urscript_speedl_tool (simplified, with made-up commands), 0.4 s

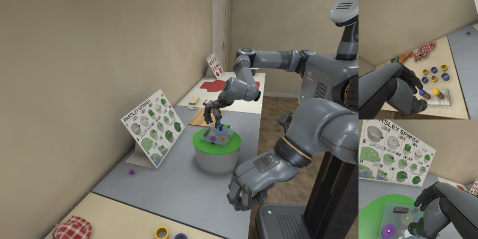R 123 449 789, -1 100 0, -49 -1 87, 37, tips 17 20 124, 26 73 125, 6 74 125, -13 40 67. L 130 374 300, 1 100 1, 99 -1 12, 23, tips 16 -27 124, 25 -67 125, 6 -67 125, -13 -40 66. Base. Camera 662, -4 47 88, 100 7 0

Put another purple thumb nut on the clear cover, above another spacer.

right: speedl(in_tool([-0.133, 0.181, 0.044, 0.02, -0.01, -0.62]), a=5)
right: rq_move(158)
right: set_thumb([0.000, 0.000, 0.000])
right: set_index([0.000, 0.000, 0.000])
right: set_middle([0.000, 0.000, 0.000])
right: set_ring([0.000, 0.000, 0.000])
left: speedl(in_tool([0.000, 0.000, 0.000, 0.00, 0.00, 0.00]), a=5)
left: rq_move(193)
left: set_thumb([0.000, 0.000, 0.000])
left: set_index([0.000, 0.000, 0.000])
left: set_middle([0.000, 0.000, 0.000])
left: set_ring([0.000, 0.000, 0.000])
set_base([0.000, 0.000, 0.000])
